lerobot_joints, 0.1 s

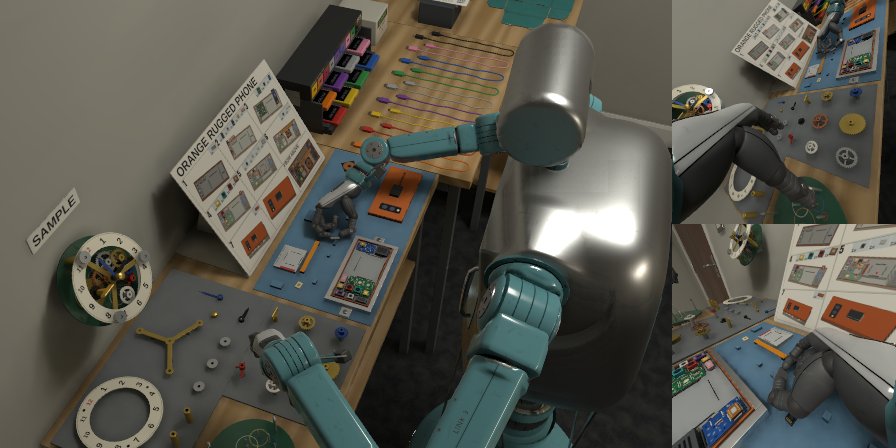R joints 32 37 -39 77 101 -48 -12, 484 -145 3, -30 69 -66, 92 39 0, 7, tips 18 31 107, 18 61 108, 6 44 69. L joints 22 73 -20 123 76 -59 -3, 422 302 150, 0 0 -100, -77 64 0, 96, tips 15 12 123, 21 -106 124, 4 -106 125. Torso joints 317. Base. Camera 88 891 1253, 24 -64 -73, -94 -34 -1
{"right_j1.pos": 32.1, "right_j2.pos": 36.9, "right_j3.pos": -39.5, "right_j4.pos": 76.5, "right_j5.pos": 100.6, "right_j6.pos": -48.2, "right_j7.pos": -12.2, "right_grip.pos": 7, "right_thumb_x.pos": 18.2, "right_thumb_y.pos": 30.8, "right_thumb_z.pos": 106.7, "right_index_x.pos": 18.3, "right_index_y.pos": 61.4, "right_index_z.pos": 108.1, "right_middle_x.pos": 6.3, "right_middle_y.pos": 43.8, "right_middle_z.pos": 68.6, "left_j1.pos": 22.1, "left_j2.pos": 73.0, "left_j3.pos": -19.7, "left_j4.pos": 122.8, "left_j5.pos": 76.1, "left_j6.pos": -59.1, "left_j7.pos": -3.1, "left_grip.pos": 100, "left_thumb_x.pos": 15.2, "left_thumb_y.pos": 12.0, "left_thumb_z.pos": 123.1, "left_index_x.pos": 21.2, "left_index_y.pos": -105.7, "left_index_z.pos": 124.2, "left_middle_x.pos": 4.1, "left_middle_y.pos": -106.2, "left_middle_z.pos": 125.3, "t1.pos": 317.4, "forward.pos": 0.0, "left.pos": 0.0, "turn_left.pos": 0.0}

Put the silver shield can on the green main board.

{"right_j1.pos": 32.1, "right_j2.pos": 36.9, "right_j3.pos": -39.6, "right_j4.pos": 76.6, "right_j5.pos": 100.4, "right_j6.pos": -48.1, "right_j7.pos": -12.1, "right_grip.pos": 0, "right_thumb_x.pos": 18.3, "right_thumb_y.pos": 34.2, "right_thumb_z.pos": 105.2, "right_index_x.pos": 19.1, "right_index_y.pos": 57.4, "right_index_z.pos": 106.6, "right_middle_x.pos": 6.3, "right_middle_y.pos": 43.8, "right_middle_z.pos": 66.6, "left_j1.pos": 22.1, "left_j2.pos": 73.0, "left_j3.pos": -19.7, "left_j4.pos": 122.8, "left_j5.pos": 76.1, "left_j6.pos": -59.1, "left_j7.pos": -3.1, "left_grip.pos": 100, "left_thumb_x.pos": 15.2, "left_thumb_y.pos": 12.0, "left_thumb_z.pos": 123.1, "left_index_x.pos": 21.2, "left_index_y.pos": -105.7, "left_index_z.pos": 124.2, "left_middle_x.pos": 4.1, "left_middle_y.pos": -106.2, "left_middle_z.pos": 125.3, "t1.pos": 317.4, "forward.pos": -0.1, "left.pos": 0.0, "turn_left.pos": 0.0}
